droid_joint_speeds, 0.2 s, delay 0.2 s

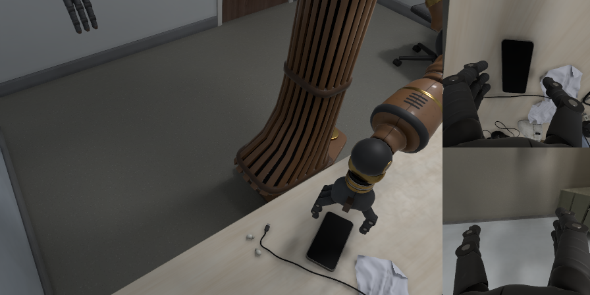R joints 53 0 61 0 -114 -90, 699 -237 364, 0 0 -100, 0 100 0, 126, tips 0 -75 145, 23 74 147, 0 74 147, -23 74 147. L joints -10 49 80 51 -73 -74, 375 575 89, 0 0 -100, -41 91 0, 96, tips 0 58 145, 23 -56 147, 0 -56 147, -23 -56 147. Torso joints 915. Camera 873 791 849, -37 -56 -74, -84 55 0

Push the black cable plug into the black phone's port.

[0.00, 0.00, -0.01, 0.00, 0.00, 0.00, 0.00, 0.000, 0.000, 0.000, 0.000, 0.000, 0.000, 0.000, 0.000, 0.000, 0.000, 0.000, 0.000, 0.21, -0.31, -0.44, -0.25, 0.14, -0.28, 0.26, 0.000, 0.000, 0.000, 0.000, 0.000, 0.000, 0.000, 0.000, 0.000, 0.000, 0.000, 0.000, 0.000]
